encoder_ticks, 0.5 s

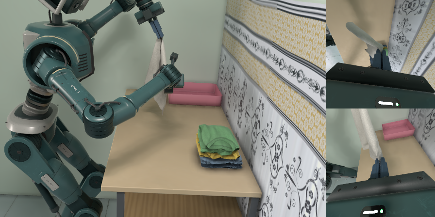R joints 59 50 -50 105 -62 61 -50, 460 -82 232, 4 89 -45, 100 -2 5, 2. L joints 126 29 -84 105 100 -93 -25, 429 56 403, 48 -10 -87, 85 -20 49, 2. Torso joints 340. Base. Camera 341 -1385 646, 8 93 -37, 100 -6 6
2714,2619,1474,3241,1337,2741,1475,2,3485,2375,1098,3240,3188,994,1768,2,340,0,0,2048

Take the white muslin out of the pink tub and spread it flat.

2895,2612,1432,3281,1243,2868,1668,1,3444,2464,1115,3243,3236,989,1738,4,340,0,0,2048
